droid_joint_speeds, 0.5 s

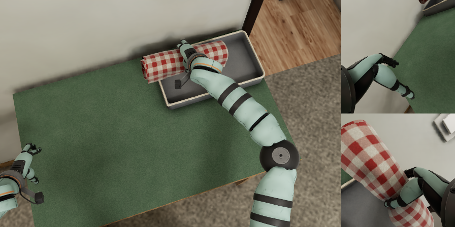R joints 105 59 -87 62 89 -48 48, 783 -277 127, 22 1 -98, 98 3 22, 65, tips 14 2 104, 18 79 105, 3 80 105. L joints 110 88 -88 119 87 -61 71, 570 236 133, 8 -2 -100, -97 21 -9, 81, tips 13 8 104, 18 -85 106, 3 -87 105. Torso joints 134. Camera 304 -101 1041, 32 -8 -94, -28 -96 -1

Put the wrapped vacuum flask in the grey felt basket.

[-0.15, 0.04, 0.23, -0.40, 0.42, -0.04, -0.72, 0.38, 0.000, 0.000, 0.000, 0.000, 0.000, 0.000, 0.000, 0.000, 0.000, 0.00, 0.00, 0.00, 0.00, 0.00, 0.00, 0.00, 0.00, 0.000, 0.000, 0.000, 0.000, 0.000, 0.000, 0.000, 0.000, 0.000, 0.000]
